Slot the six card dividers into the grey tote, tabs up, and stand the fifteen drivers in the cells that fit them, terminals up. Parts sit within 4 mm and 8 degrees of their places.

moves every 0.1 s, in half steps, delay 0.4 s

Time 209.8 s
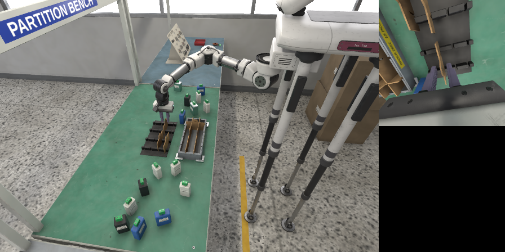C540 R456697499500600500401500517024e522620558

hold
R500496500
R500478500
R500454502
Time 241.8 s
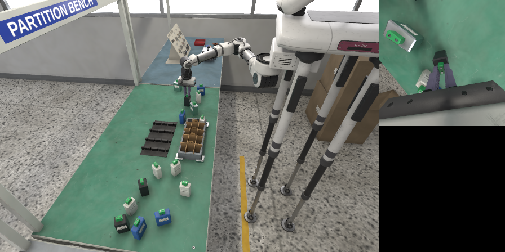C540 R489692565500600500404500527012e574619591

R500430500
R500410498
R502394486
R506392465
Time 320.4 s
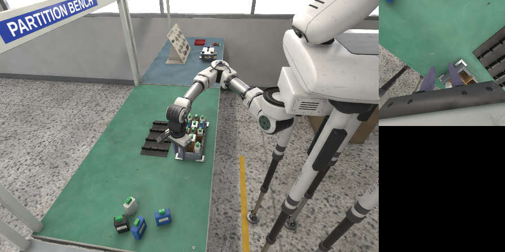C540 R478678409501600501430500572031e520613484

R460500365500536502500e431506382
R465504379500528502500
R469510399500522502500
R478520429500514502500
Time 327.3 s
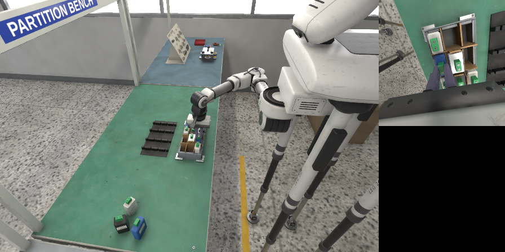C540 R504691458500600500401500516012e581631506

R500488500
R500466498
R490448484
R477442459
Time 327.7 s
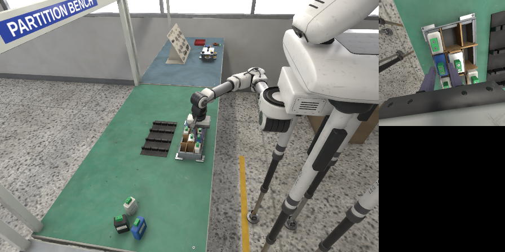C540 R504691458500600500401500516031e581631506

R460452429500502498500
R445472402500504498500
R435490388500506500500e357488474
R433500382e353494460
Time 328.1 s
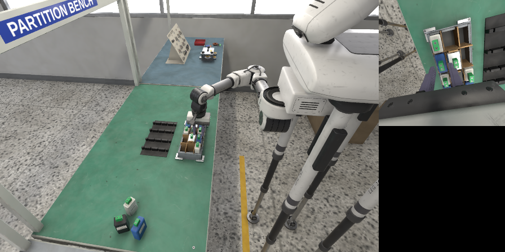C540 R502682454500600500401500516031e577626507

R433500380500506500500e355494448
R433500380500506500500e362492436
R433500382500506502500e372494426
R433500382500506502500
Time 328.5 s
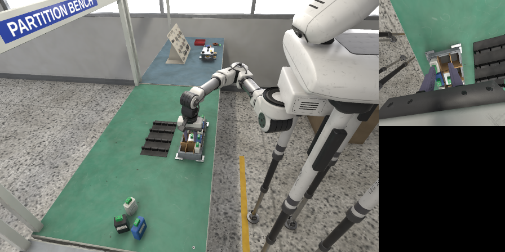C540 R490679433500600500402500520031e549623502

R431500382500506502500
R431502380498506502500
R431500380498506502500
R431500382500506502500
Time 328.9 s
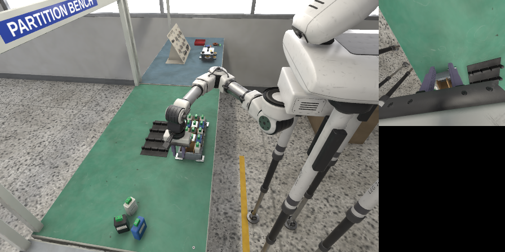C540 R477678409501600500403500524031e522621487

R431500382500506502500
R431500382500506502500
R431500382
R433500384498504502500
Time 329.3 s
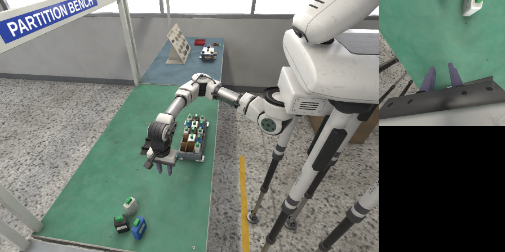C540 R463678384500600500404500528031e503620465

R437504394498504502500
R445508408500504502500
R456516431
R471524453
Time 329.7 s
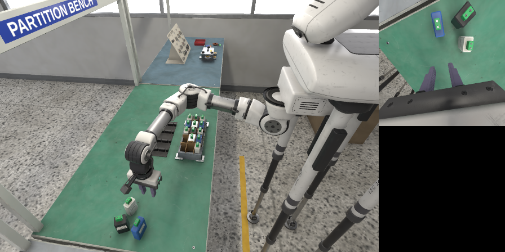C540 R450678360500600500405500531031e491620440

R483524478
hold
R496504500
hold
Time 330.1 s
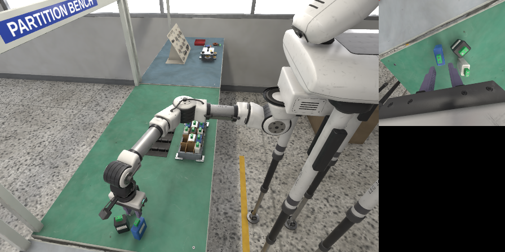C540 R441681344500600501406500533031e488622422

hold
R510510504500502500500
R518522506498504498500
R516534504
R508538502500502500500
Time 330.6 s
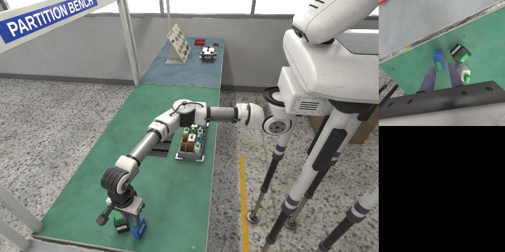C540 R440683343500600500406499533031e488623420

R502532500
R500522500500500500469
R500512500
hold
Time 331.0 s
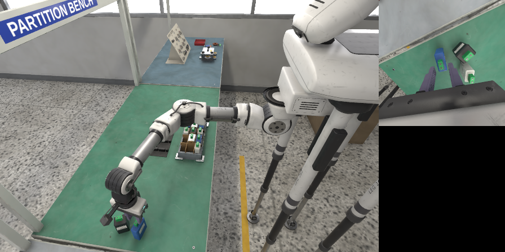C540 R443688344500600500406501535031e488626423

hold
hold
hold
R500496500
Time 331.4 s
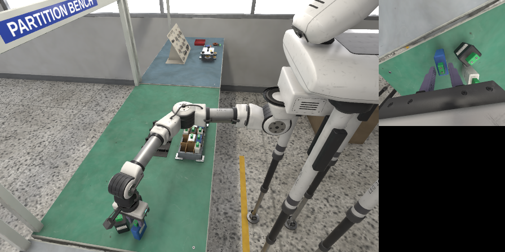C540 R443692344500600500406500535026e488628423

R500478500
R500452500
R500424500
R502404502e502462500
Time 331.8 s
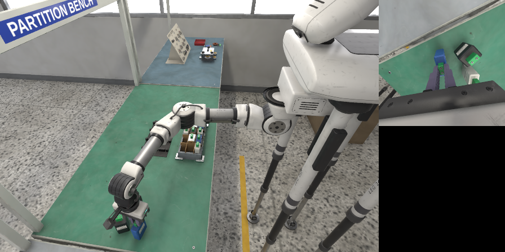C540 R443692344500600500406500535012e488628423

R507390520e506456518
R515392544e511448542
R528422581500498500500
R539458609500496500500
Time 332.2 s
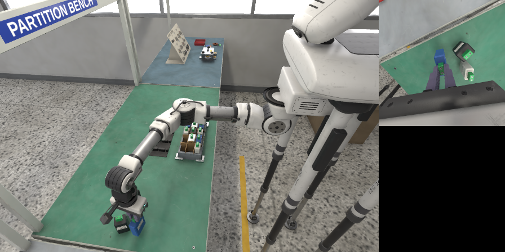C540 R443678344500600500406500535012e488621423

R547486625500496498500
R548496629500494498500
R548500629502494498500
R548500629502494498500
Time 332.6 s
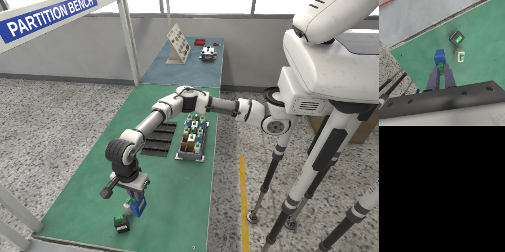C540 R448662359499600500406499533012e492613438

R548502629500492498500
R548502629500492498500e579518610
R548500629500492498500
R546500629500492498500
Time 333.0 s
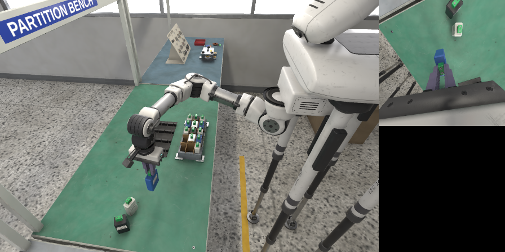C540 R457661384500600500405500530012e502613463

R546500629500492500500
R548502629500494500500
R548502629502494498500
R546500629502494498500e618488559
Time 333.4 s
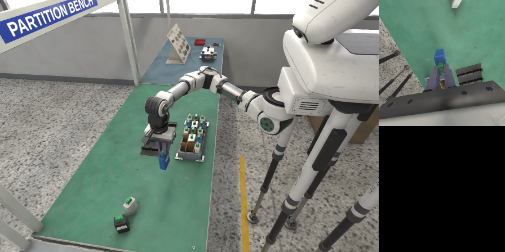C540 R467662410500600500403500524012e519616484

R547500627500494498500e619482547
R545502623500494500500
R539514605
R530526581
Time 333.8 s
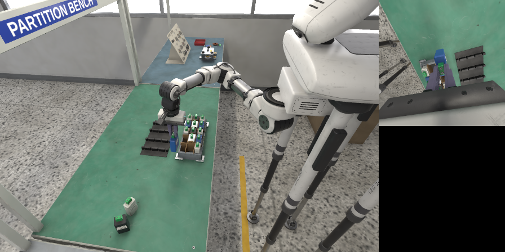C540 R477662437500600500402500520012e542617498

R519538549
R507538522
R502526506500498500500
hold
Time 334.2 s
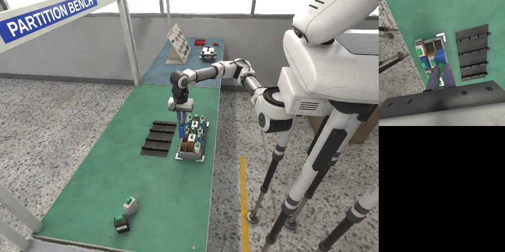C540 R485664458500600499401500517012e562619504

hold
hold
R500510498
R500522496
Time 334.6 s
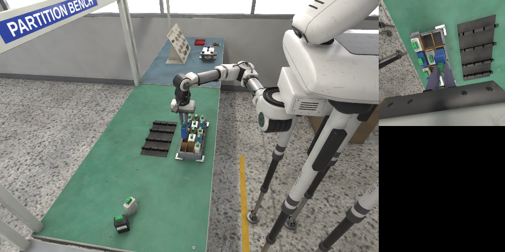C540 R486670461500600500401500516012e564622505

R500530496
R500530498
R500530500
R500532500
R500538500
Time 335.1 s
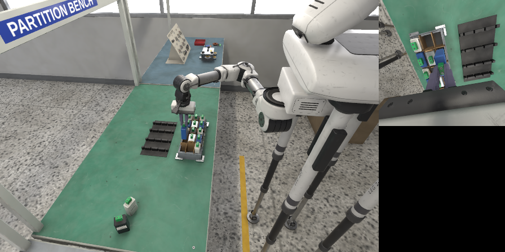C540 R486673461500600500401500516012e564624505

R500546500
R500548500
R502544500
R502532500
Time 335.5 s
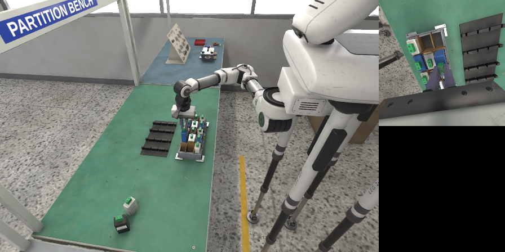C540 R486679461500600500401500516012e564627505

R500522500500500500519
hold
hold
R500500500
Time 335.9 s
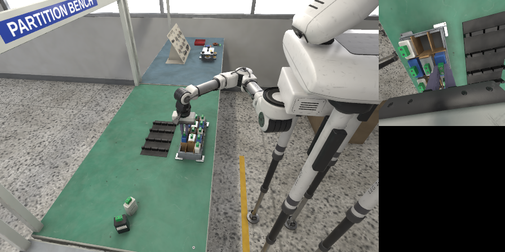C540 R486689461500600500401500516012e565631506

hold
hold
R500496498
R500478498
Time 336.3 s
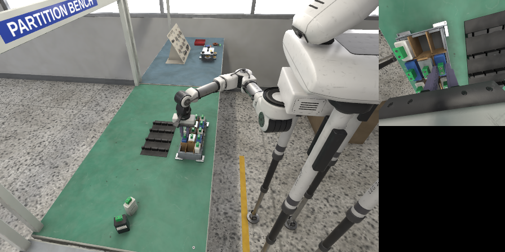C540 R486691461500600500401500516031e565632505

R496458494
R485444474500504500500
R469442447500512500500
R452460417500520500500e411478478
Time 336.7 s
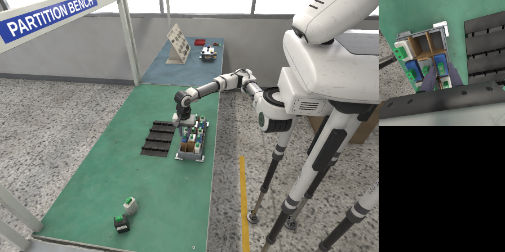C540 R486690460500600500401500517031e564631505

R441482396500526500500e387492465
R435496384500530500500
R433500382500532500500
R433500382500536500500
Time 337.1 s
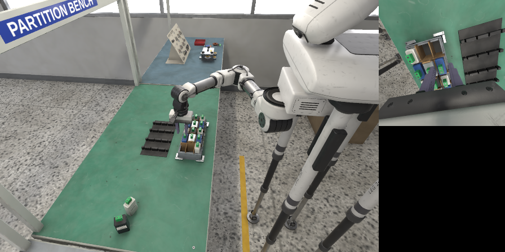C540 R480679451500600500403500524031e554625503

R433500382500538500500
R433500382500540502500
R433500382500540502500
R433500382500540502500
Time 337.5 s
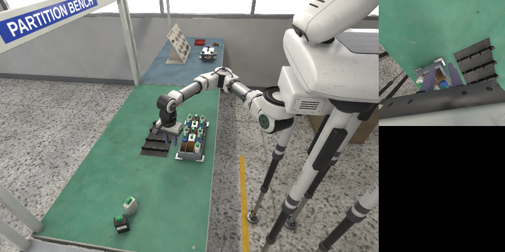C540 R467678427501600500411501545031e529624492

R433500384500540502500
R433500384500540502500
R433500384500540502500
R431500382500538502500
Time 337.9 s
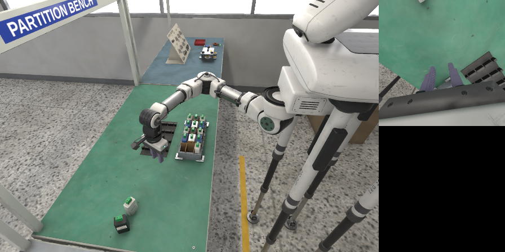C540 R452678400501600500429500571031e509622474

R431500382500536502500
R433500384500534502500
R435500390500530504500
R441504402500524504500
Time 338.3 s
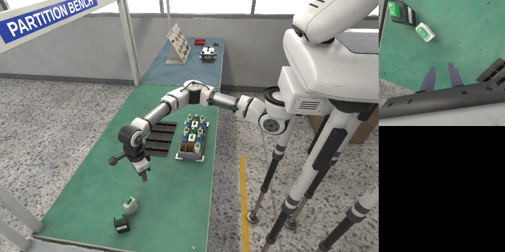C540 R438678376501600500451500587031e495622451

R450512419500520502500
R464520445500512502500
R477526467500506502500
R488520488
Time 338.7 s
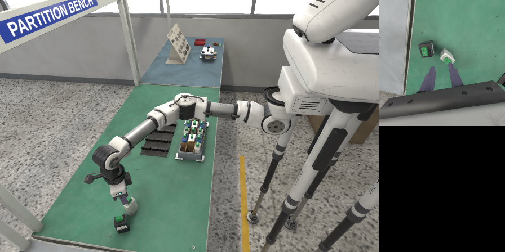C540 R428679356501600500467500595031e488622423

hold
hold
hold
hold
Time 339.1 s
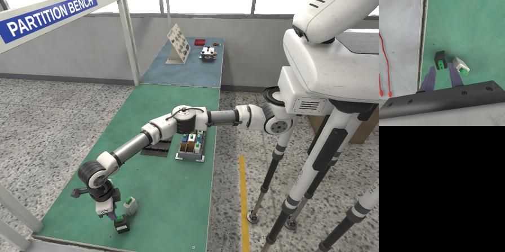C540 R423683348501600501473500596031e488625410

hold
R498498502
hold
hold
hold
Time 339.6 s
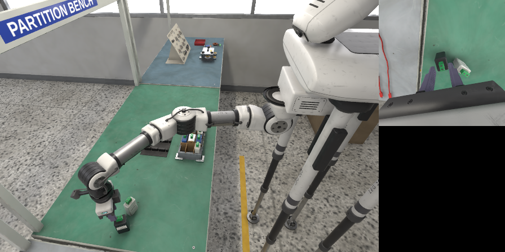C540 R422683348500600500473500596031e488625410

R512512500
R522522501
R520534501
R508538500
R502536498
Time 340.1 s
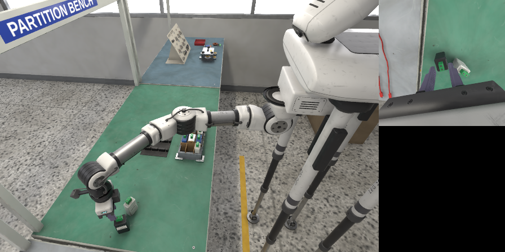C540 R422683348500600500473500596031e488625411

R500526500498500500469
hold
R500504500500500500500
hold
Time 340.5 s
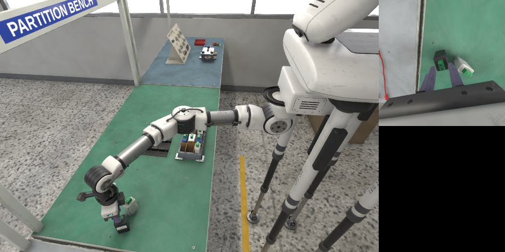C540 R425690348500600501473499596031e488628414

hold
hold
R500496502
R500476500
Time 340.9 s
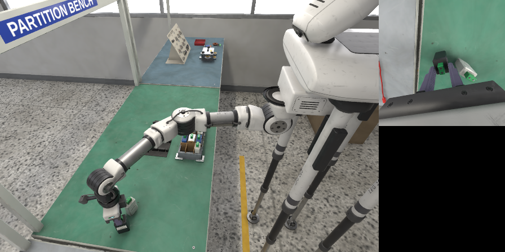C540 R425692348500600500473500596022e488629414

R500450500
R500418500
R502398504
R515386522500496500500e505452530
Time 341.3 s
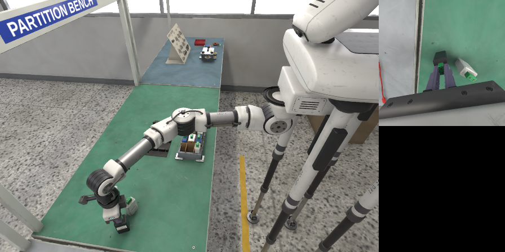C540 R425692348500600500473500596012e488628414

R533394547500488500500e508456566
R554426582500480500500e513466610
R571462604500472498500
R581490618500464498500
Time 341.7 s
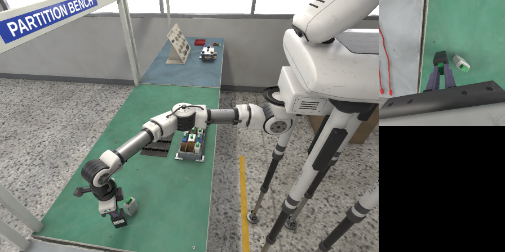C540 R426675349500600500473500596012e488619416

R583498620500460496500
R585500618500456496500
R585500618500454498500
R585502618500454498500
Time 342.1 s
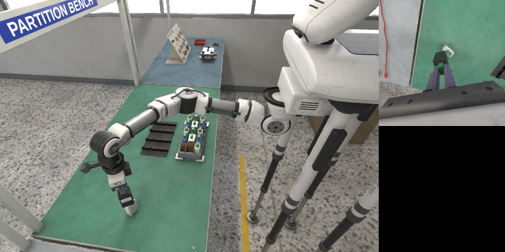C540 R437662365499600500458500591012e493614441

R583502618500454498500
R583502618502452498500
R583500618502452498500
R585500618500454498500e615496595
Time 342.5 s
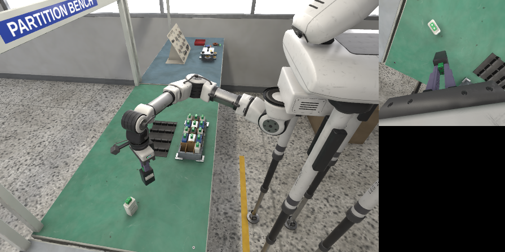C540 R454661389499600500433500574012e505615468

R583500618500458498500e626494588
R583500618500460498500
R579504614500464498500e636506566
R569514600500472498500e625498547
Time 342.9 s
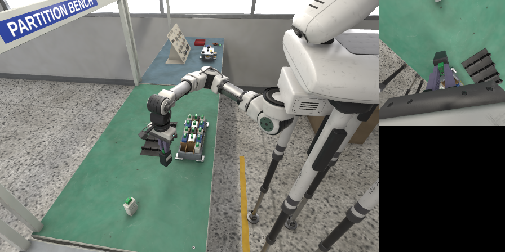C540 R470662413499600500413499548012e525617488

R558526580500478498500e605502533
R535536547
R515540522
R504528506
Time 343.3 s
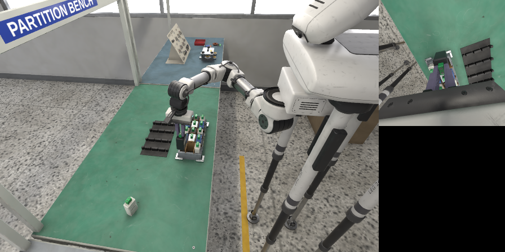C540 R486662436499600500403499524012e552617502

hold
hold
hold
hold
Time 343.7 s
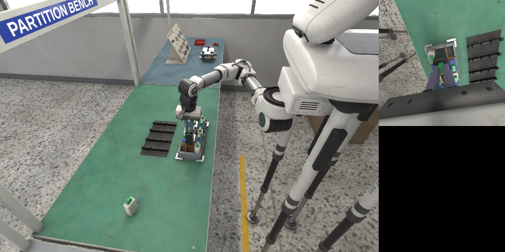C540 R492669445500600500401500517012e560620504

R500512498
R502524498
R502530498
R500528500
R500528500
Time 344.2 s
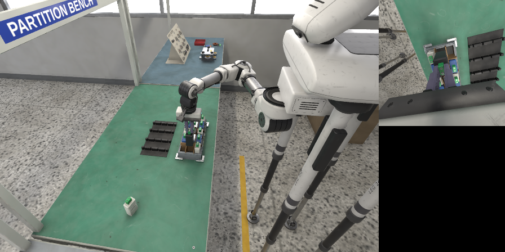C540 R492670445500600500401500517012e560620504

R500532500
R500540500
R500546500
R500548500
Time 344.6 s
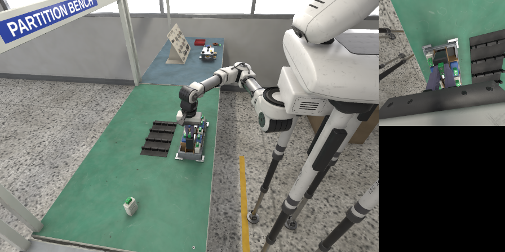C540 R493677445500600500401500517012e560623505

R500544498
R500532498
R502520500500498500519
R500510500
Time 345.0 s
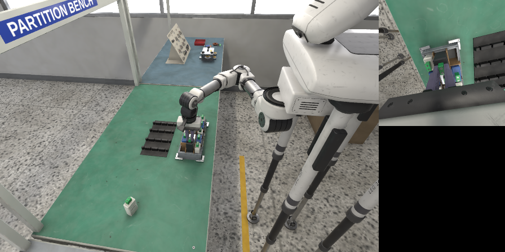C540 R493686445500600500401500517012e560628505

hold
hold
hold
hold
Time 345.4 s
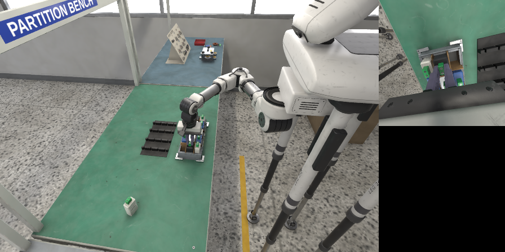C540 R493691445500600500401500516012e560630505

R500496500
R500478500
R496458496
R481444477500504502500
R461444453500506500500
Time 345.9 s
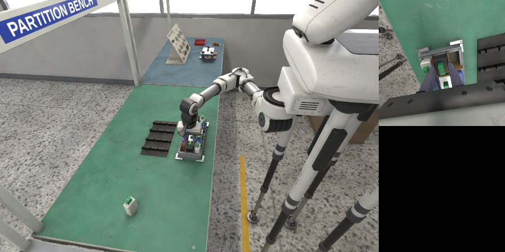C540 R492691445500600500401500516031e560630505

R438460426500508500500e397480467
R423482408500510500500e373492450
R415496398500512500500
R413500396500514500500
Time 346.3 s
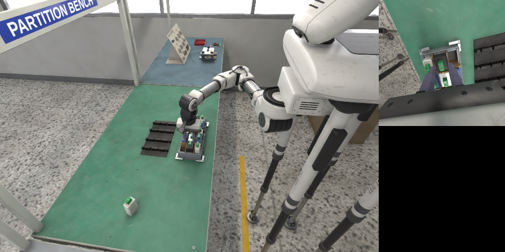C540 R490682442500600500402500518031e554625503

R413500396500516502500
R413500396500516502500
R413500396500516502500
R413502396500516502500
